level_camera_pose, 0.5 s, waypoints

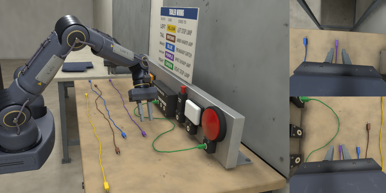R 23 418 932, 18 88 -43, -93 0 -37, 26. L -207 424 1670, -12 89 44, 97 0 25, 26. Base. Camera 496, 1 33 94, 100 -4 0
R506605483518588457407500463026 L448606668488589544597500525026 B500500500

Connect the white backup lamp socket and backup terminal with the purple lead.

R503608486516589457406500465026 L445608673488589544597500526026
